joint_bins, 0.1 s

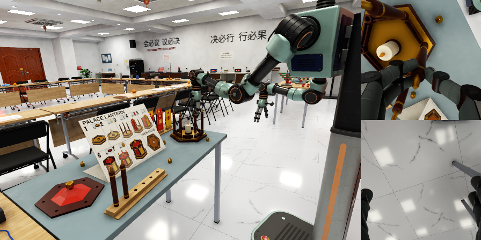R joints 7 15 94 15 -100 -89, 453 -320 828, 0 0 -100, 0 100 0, 126, tips 0 -75 146, 12 74 147, -12 74 147. L joints 36 -3 73 -1 -104 -19, 613 210 939, 9 -2 -100, -93 35 -9, 6, tips 0 11 144, 12 -11 146, -12 -11 146. Torso joints 791. Base. Camera -262 1065 1249, 74 -62 -28, -65 -76 -3

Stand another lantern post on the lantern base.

128 128 128 128 128 128 255 128 128 128 128 128 128 128 128 128 128 128 127 128 130 128 0 128 128 128 128 128 128 128 128 128 128 128 128 128
